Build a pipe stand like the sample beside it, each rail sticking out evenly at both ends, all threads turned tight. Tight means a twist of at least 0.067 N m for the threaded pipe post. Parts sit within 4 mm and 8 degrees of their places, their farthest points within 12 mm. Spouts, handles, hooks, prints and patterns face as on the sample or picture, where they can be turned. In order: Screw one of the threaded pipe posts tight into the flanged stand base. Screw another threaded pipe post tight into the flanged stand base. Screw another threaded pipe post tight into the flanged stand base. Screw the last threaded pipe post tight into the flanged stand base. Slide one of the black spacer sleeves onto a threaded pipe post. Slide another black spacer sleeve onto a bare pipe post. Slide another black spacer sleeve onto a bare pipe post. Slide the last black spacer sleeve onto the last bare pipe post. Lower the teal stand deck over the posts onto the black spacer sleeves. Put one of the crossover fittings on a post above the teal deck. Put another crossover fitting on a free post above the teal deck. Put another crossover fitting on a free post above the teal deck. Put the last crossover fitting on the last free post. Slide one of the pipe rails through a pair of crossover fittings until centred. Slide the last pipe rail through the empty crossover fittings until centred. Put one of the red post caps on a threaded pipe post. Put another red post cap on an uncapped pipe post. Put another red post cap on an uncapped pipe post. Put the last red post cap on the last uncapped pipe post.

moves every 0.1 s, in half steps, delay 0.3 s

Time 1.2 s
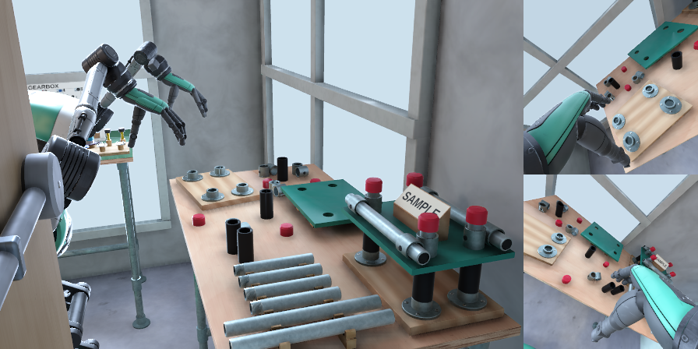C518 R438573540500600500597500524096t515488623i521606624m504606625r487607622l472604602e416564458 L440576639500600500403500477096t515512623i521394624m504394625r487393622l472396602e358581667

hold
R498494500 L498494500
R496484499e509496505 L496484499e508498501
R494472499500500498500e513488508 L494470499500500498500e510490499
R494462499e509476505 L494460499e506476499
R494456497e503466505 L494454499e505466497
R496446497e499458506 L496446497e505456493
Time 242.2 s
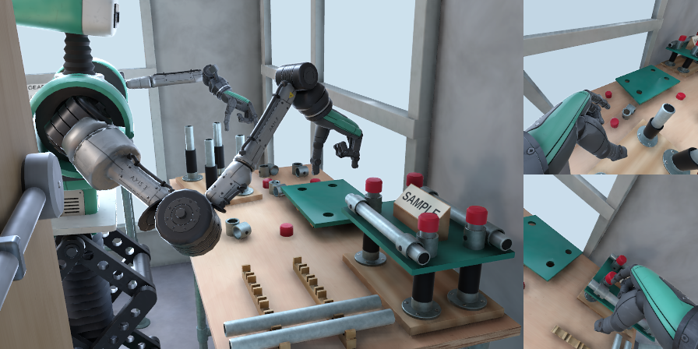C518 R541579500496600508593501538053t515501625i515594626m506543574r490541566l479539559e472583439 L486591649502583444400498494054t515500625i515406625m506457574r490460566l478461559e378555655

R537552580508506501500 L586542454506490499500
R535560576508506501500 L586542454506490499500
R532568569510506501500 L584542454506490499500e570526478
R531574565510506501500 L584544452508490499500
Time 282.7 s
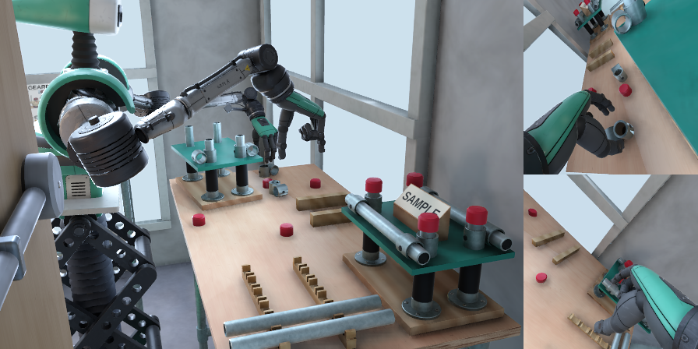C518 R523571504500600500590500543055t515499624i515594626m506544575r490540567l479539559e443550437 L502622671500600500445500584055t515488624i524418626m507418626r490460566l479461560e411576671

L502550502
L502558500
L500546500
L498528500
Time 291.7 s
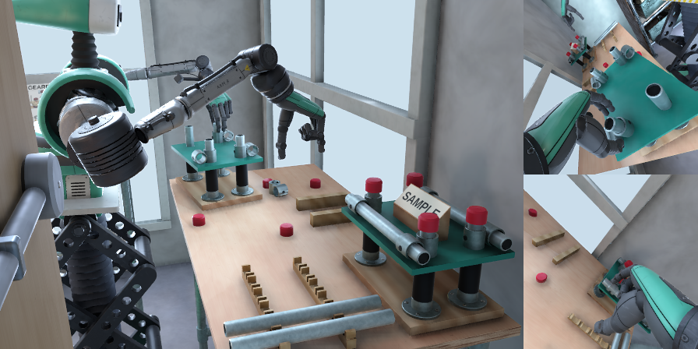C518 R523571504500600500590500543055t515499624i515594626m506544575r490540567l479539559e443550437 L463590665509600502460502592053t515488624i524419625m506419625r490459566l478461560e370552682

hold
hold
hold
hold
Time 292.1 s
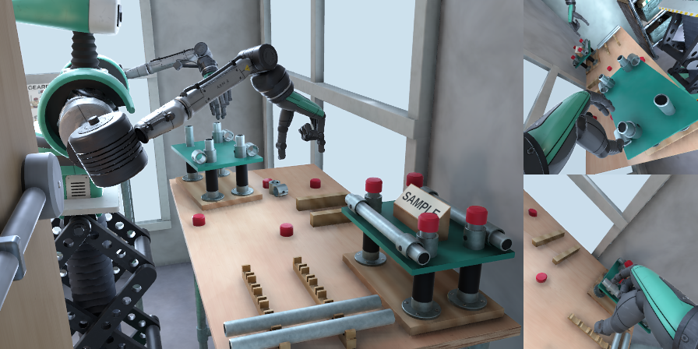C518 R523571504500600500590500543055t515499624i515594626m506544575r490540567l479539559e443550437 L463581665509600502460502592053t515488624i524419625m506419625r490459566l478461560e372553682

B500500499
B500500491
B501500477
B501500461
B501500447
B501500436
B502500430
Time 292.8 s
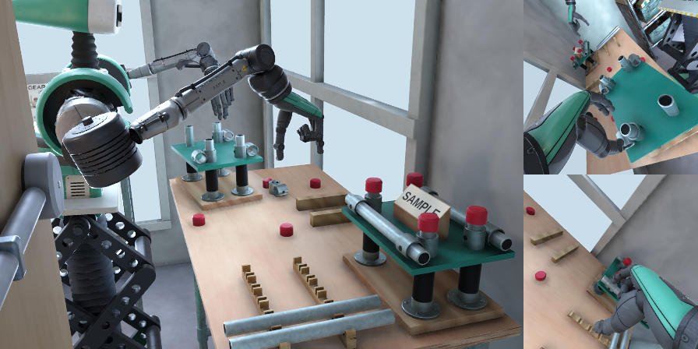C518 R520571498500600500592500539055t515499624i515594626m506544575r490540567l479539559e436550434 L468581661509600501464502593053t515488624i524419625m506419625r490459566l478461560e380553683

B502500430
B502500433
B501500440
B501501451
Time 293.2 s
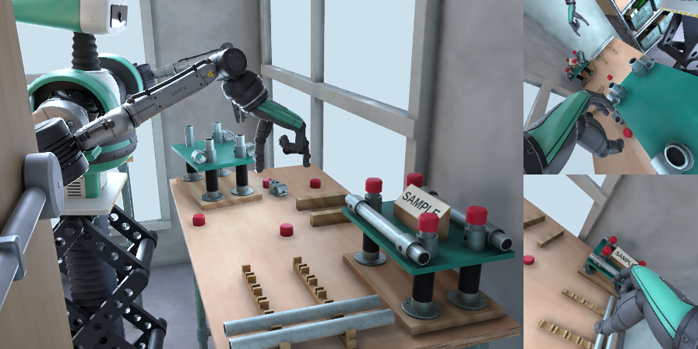C518 R510571477500600500597500524055t515499624i515594626m506544575r490540567l479539559e418550428 L484581647509600500480502598053t515488624i524419625m506419625r490459566l478461560e399553683

B501501466
B501500483
hold
hold
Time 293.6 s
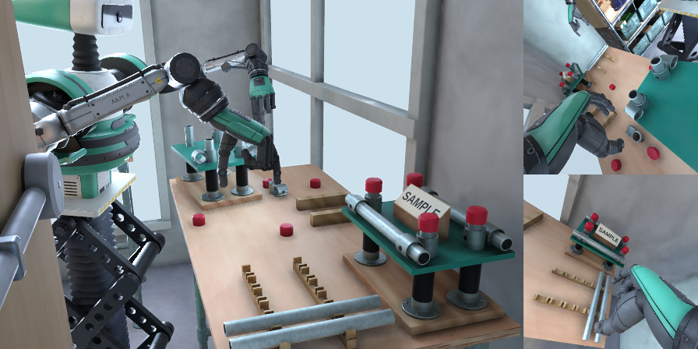C518 R494571456500600500600500505055t515499624i515594626m506544575r490540567l479539559e394550425 L501581627509600498499502600053t515488624i524419625m506419625r490459566l478461560e425553679

hold
hold
L504522499500492502500t500504500i500496500m500496500
L512546498500482502500t500509500i500491500m500491500
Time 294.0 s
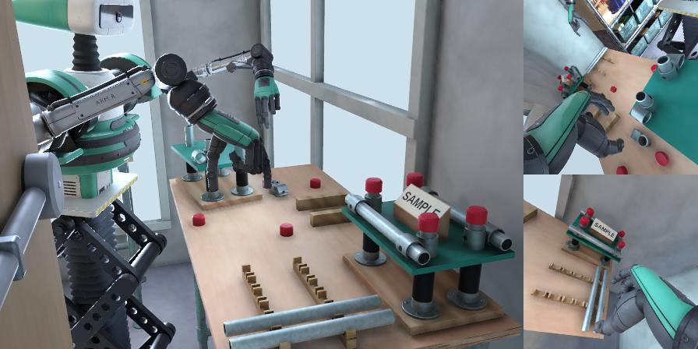C518 R493571454500600500600500503055t515499624i515594626m506544575r490540567l479539559e393550425 L503581626509600498500502600053t515488624i524419625m506419625r490459566l478461560e426553678

L518570499499474504500t500514500i500486500m500486500
L521584497499468504500t500515500i500486500m500486500
L521590497499464504500m500490500
L521590497499464504500t500505500
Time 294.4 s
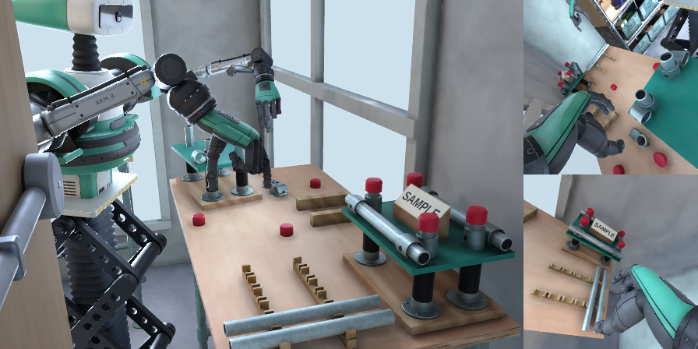C518 R492571454500600500600500503055t515499624i515594626m506544575r490540567l479539559e393550425 L504586625508600499494502600060t515491624i524415625m506415625r490459566l478461560e425553679

L521590497499466504500
L521588495499466504500
L519574497499470504500
L514558498500478502500
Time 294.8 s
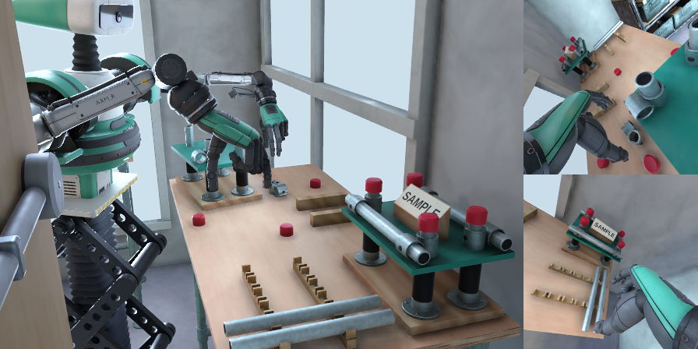C518 R492571454500600500600500503055t515499624i515594626m506544575r490540567l479539559e393550425 L508604625504600500470502595089t515505624i524402625m506401626r490459566l478461560e424554679

L508532499500488500500
hold
hold
hold
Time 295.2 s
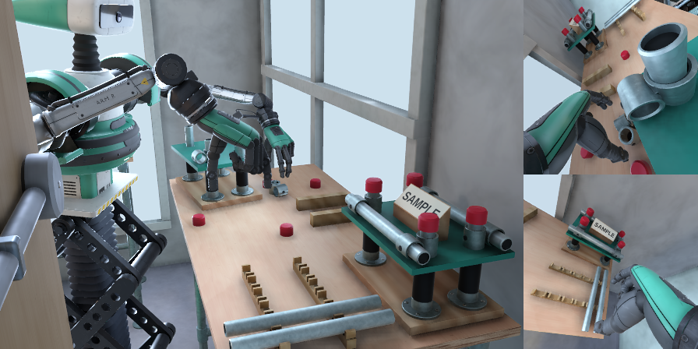C518 R493571454500600500600500503055t515499624i515594626m506544575r490540567l479539559e393550425 L512620624501600500450501587089t515505624i524402625m506401626r490459566l478461560e426559678

L500526500500498500500
L500552500
L500560500
L500548500
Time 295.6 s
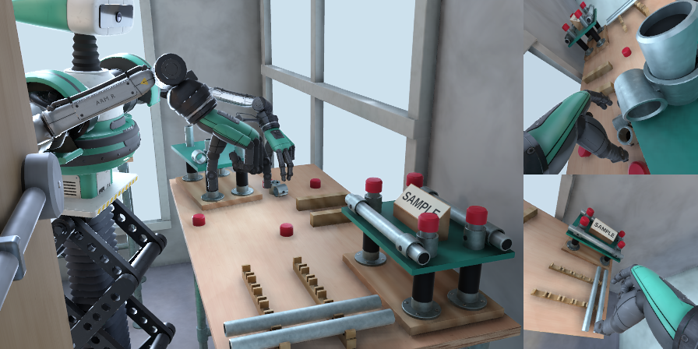C518 R492571454500600500600500503055t515499624i515594626m506544575r490540567l479539559e393550425 L512622624501600500449501586089t515505624i524402625m506401626r490459566l478461560e426560678

L498528500
hold
L500500500
hold
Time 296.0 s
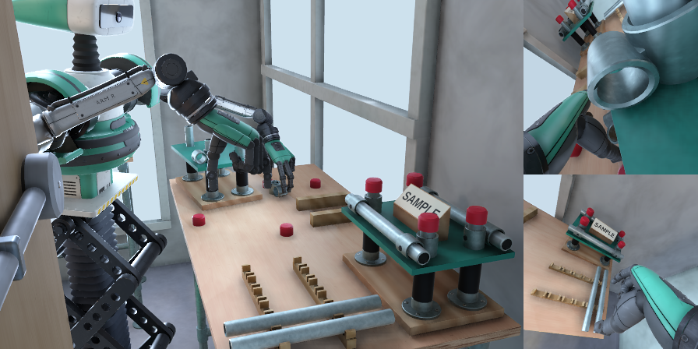C518 R493571454500600500600500503055t515499624i515594626m506544575r490540567l479539559e393550425 L512632624501600499448501585089t515505624i524402625m506401626r490459566l478461560e427564677

Lt500497500i500503500m500502500
Lt500494500i500505500m500504500
Li500505500m500505500
Lt500495500i500505500m500505500
Lt500495500i500505500m500505500
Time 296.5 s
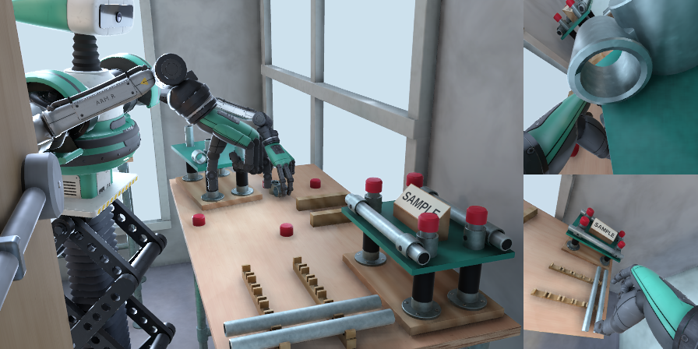C518 R493571454500600500600500503055t515499624i515594626m506544575r490540567l479539559e393550425 L512634624501600500448501585086t515504624i524403625m506402625r490459566l478461560e427564677

Lt500495500i500505500m500505500
Lt500495500i500505500m500505500
Lt500495500i500501500m500505500
Lt500499500m500505500
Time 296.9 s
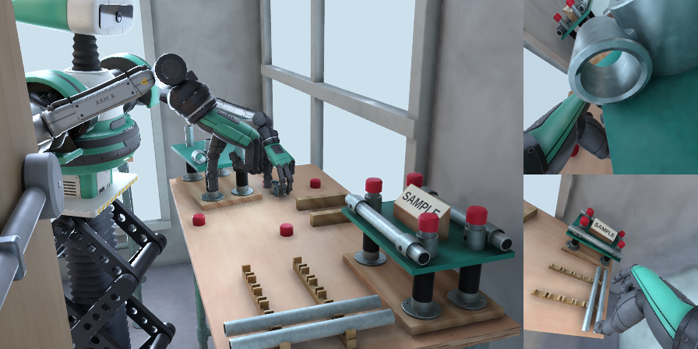C518 R492571454500600500600500503055t515499624i515594626m506544575r490540567l479539559e393550425 L512634624501600500448501585073t515497624i524410625m506408625r490459566l478461560e427564677

Lt500491500i499505500m500503499
Lt501474498i499514500m500511498r500500498l501500498
Lt502458492i498521498m500518496r500500497
Lt503455490i499522498m500520496l501500497
Lt504455489i498524497m499522495r500500497
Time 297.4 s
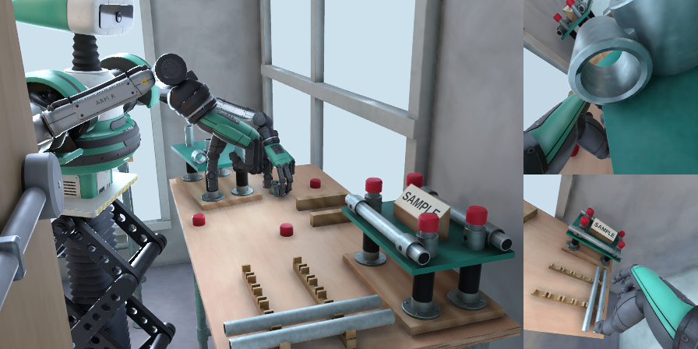C518 R493571454500600500600500503055t515499624i515594626m506544575r490540567l479539559e393550425 L512634624501600500448501585067t515494624i524412625m506412625r490459565l479461559e427564677

Lr500500497l500500498
Li498525497l500500498
Lr500500497l500500498
L500496500
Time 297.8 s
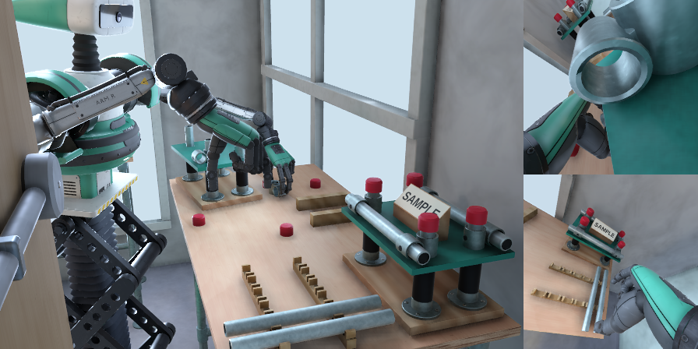C518 R493571454500600500600500503055t515499624i515594626m506544575r490540567l479539559e393550425 L512634624501600499448501585064t515492624i524413625m506413625r490460562l479461556e427564677

L500474500m500522496r500499497l500499498
L498444500
L494416501500504500500
L485398504500510500500r499499498l500499498
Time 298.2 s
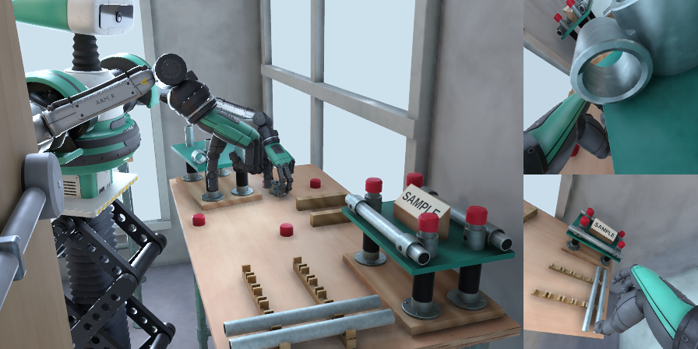C518 R493571454500600500600500503055t515499624i515594626m506544575r490540567l479539559e393550425 L512632624501600499448501585064t515492625i523413625m506413625r491459559l479460554e427563677

L483390506500512500500
L481392507500512500500
L481394507500512502500
L478396509500514502500
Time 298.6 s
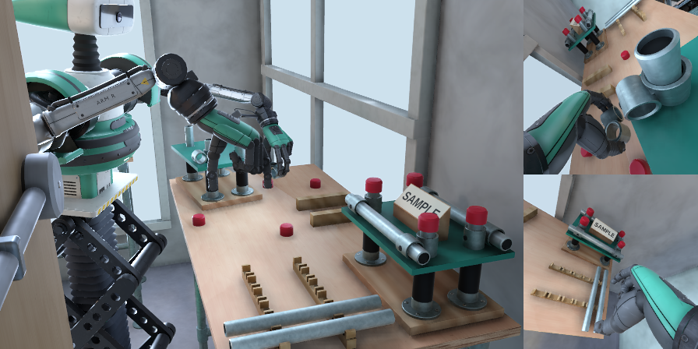C518 R493571454500600500600500503055t515499624i515594626m506544575r490540567l479539559e393550425 L510612625501600500453501588064t515492625i523413625m506413625r490458557l478459552e424555679

L468406512500520500500
L455422516500528500500
L449444519500532502500
L445464520500536502500
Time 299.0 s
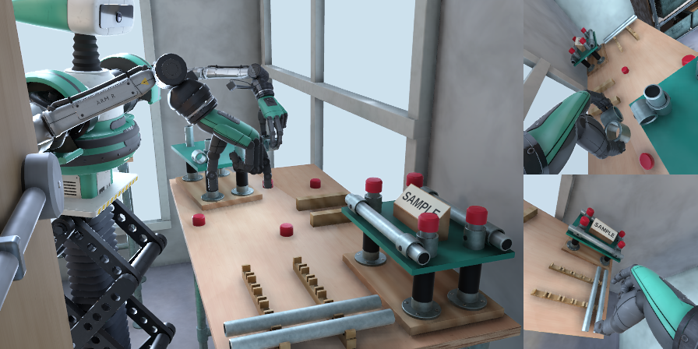C518 R493571454500600500600500503055t515499624i515594626m506544575r490540567l479539559e393550425 L505592627501600500463501593064t515492625i523413625m506413625r490458556l478459551e420547680

L442478522500538502500e469474502
L442482522500538502500
L442486522498538502500
L442488522498538502500
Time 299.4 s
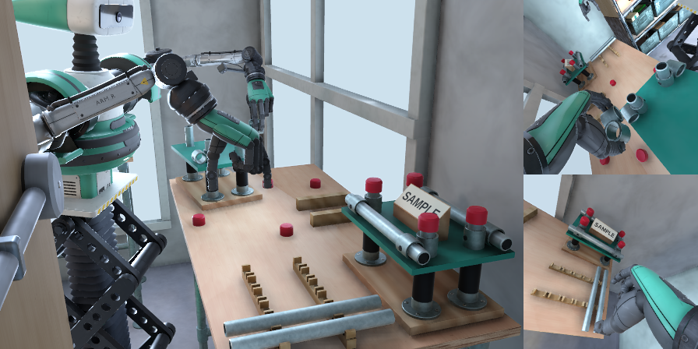C518 R493571454500600500600500503055t515499624i515594626m506544575r490540567l479539559e393550425 L493583631501600500488500599064t515492625i523413625m506413625r490458556l478459551e414540680

L442492524500536500500
L442494522500536500500
L442494522500538502500
L442494522500538502500
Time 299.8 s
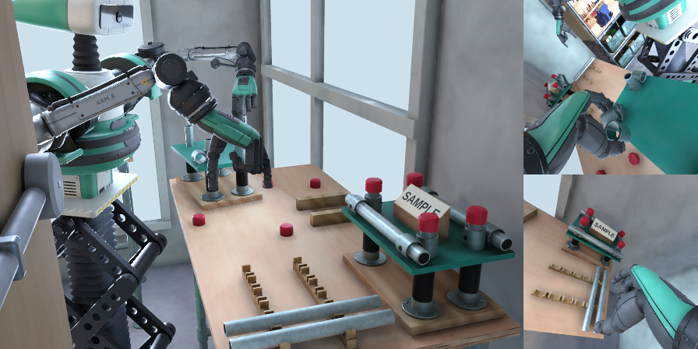C518 R493571454500600500600500503055t515499624i515594626m506544575r490540567l479539559e393550425 L481581636501600499515501599064t515492625i523413625m506413625r490458556l478459551e408534680

L442494522500538502500
L442494522500536502500t502456488r500499499
L442494522502536502500
L442494522502538500500
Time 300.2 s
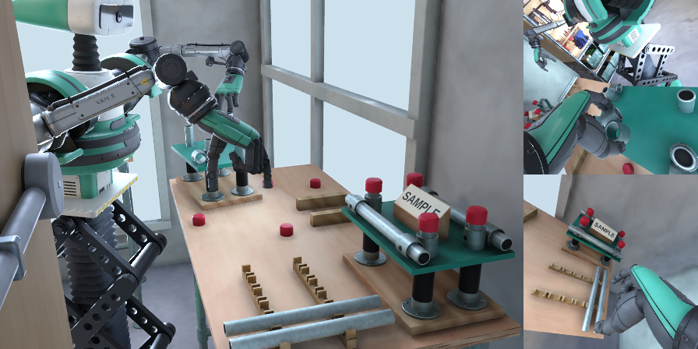C518 R493571454500600500600500503055t515499624i515594626m506544575r490540567l479539559e393550425 L470580640501600498538501593064t515492625i523413625m506413625r490458556l478459551e403531679

L442496522500538500500
L442496522500536502500
L442494522500536502500
L442496522500538502500
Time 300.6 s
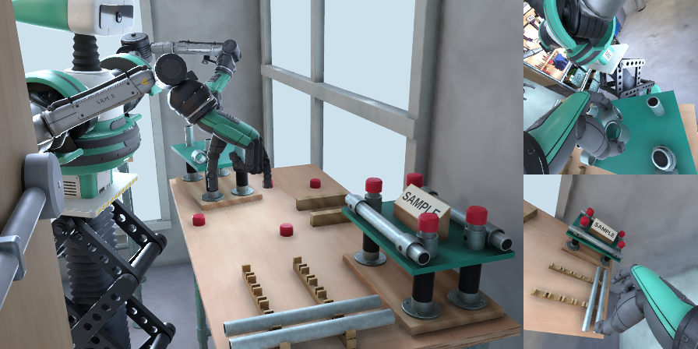C518 R493571454500600500600500503055t515499624i515594626m506544575r490540567l479539559e393550425 L458579644501600498562500579064t514492624i523413625m506413625r490457556l478459551e397528678

L442498522500538500500
L445502520500536500500e460476480
L451504517502530502500e469464475
L464504513502524502500e477474480
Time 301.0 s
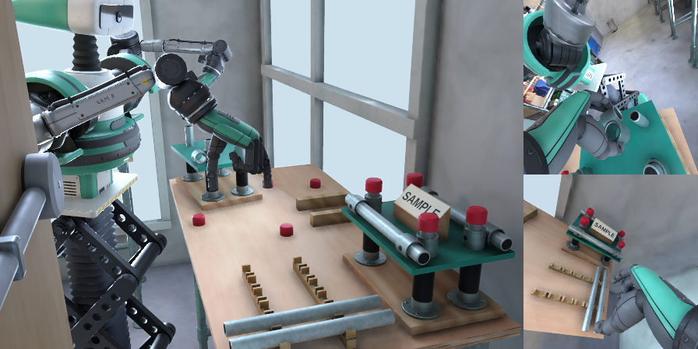C518 R493571454500600500600500503055t515499624i515594626m506544575r490540567l479539559e393550425 L446579649500600498581501559064t514492624i524413625m506413625r490457556l478459551e389526675

L481502507e487490490
L493498503500504500500
Lt504456489
L500498500
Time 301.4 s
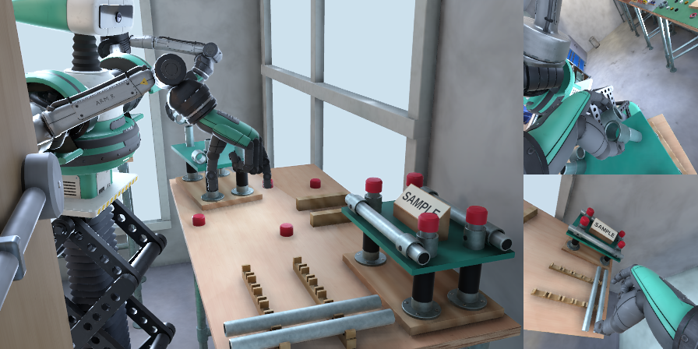C518 R492571454500600500600500503055t515499624i515594626m506544575r490540567l479539559e393550425 L436580652500600498591501541064t514492624i524413625m506413625r490457556l478459551e381520671

L500500500
L500504500502502500500
L498510500504502499500
L498514500
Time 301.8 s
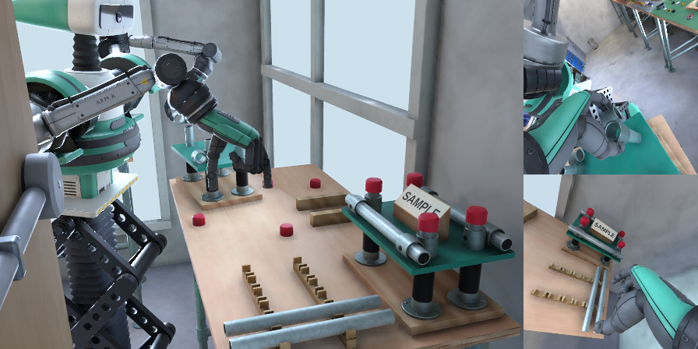C518 R493571454500600500600500503055t515499624i515594626m506544575r490540567l479539559e393550425 L436580653500600498591501541064t514492624i524413625m506413625r490457556l478459551e381520671

L498516500
L500514498
L500510500
hold
